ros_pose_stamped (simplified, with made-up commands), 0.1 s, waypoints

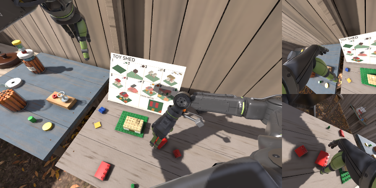R 283 -176 57, -1 1 -100, -45 89 1, 90, tips 15 -6 125, 24 99 125, 6 99 126, -10 40 66, -21 39 60. L 528 55 431, 0 0 -100, -100 0 0, 96, tips 15 12 123, 21 -106 124, 4 -106 125, -13 -107 122, -28 -104 102. Base. Camera 97 -22 653, 62 -17 -77, -26 -96 0
right_pose: {position: {x: 0.2829, y: -0.1762, z: 0.0575}, orientation: {x: 0.231, y: -0.973, z: -0.005, w: 0.004}}
right_gripper: {position: 0.0899}
right_thumb: {thumb_x: 0.0149, thumb_y: -0.0056, thumb_z: 0.1248}
right_index: {index_x: 0.0237, index_y: 0.0992, index_z: 0.1254}
right_middle: {middle_x: 0.0064, middle_y: 0.0994, middle_z: 0.1257}
right_ring: {ring_x: -0.0100, ring_y: 0.0401, ring_z: 0.0660}
right_little: {little_x: -0.0210, little_y: 0.0393, little_z: 0.0597}
left_pose: {position: {x: 0.5283, y: 0.0551, z: 0.4312}, orientation: {x: 0.707, y: -0.707, z: -0.001, w: 0.000}}
left_gripper: {position: 0.0960}
left_thumb: {thumb_x: 0.0150, thumb_y: 0.0120, thumb_z: 0.1231}
left_index: {index_x: 0.0211, index_y: -0.1056, index_z: 0.1242}
left_middle: {middle_x: 0.0040, middle_y: -0.1062, middle_z: 0.1253}
left_ring: {ring_x: -0.0126, ring_y: -0.1069, ring_z: 0.1215}
left_little: {little_x: -0.0282, little_y: -0.1044, little_z: 0.1022}
base: {forward: 0.0000, left: 0.0000, turn_left: 0.000}

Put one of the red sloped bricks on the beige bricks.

right_pose: {position: {x: 0.2829, y: -0.1762, z: 0.0425}, orientation: {x: 0.231, y: -0.973, z: -0.005, w: 0.003}}
right_gripper: {position: 0.0831}
right_thumb: {thumb_x: 0.0149, thumb_y: -0.0026, thumb_z: 0.1248}
right_index: {index_x: 0.0237, index_y: 0.0942, index_z: 0.1254}
right_middle: {middle_x: 0.0064, middle_y: 0.0954, middle_z: 0.1257}
right_ring: {ring_x: -0.0103, ring_y: 0.0401, ring_z: 0.0662}
right_little: {little_x: -0.0215, little_y: 0.0395, little_z: 0.0598}
left_pose: {position: {x: 0.5288, y: 0.0555, z: 0.4309}, orientation: {x: 0.707, y: -0.707, z: 0.000, w: 0.000}}
base: {forward: 0.0004, left: -0.0003, turn_left: 0.000}
